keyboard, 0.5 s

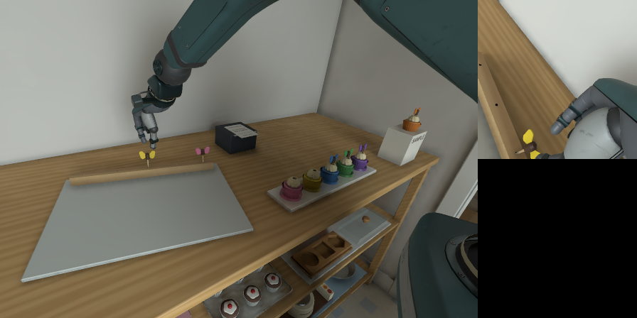R -228 281 599, 0 100 0, -75 0 66, 16, tips 15 25 124, 15 68 125, 7 44 74. Base. Camera 1213, 3 47 88, 100 -7 0

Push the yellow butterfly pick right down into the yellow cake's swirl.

> a5 f6 s1
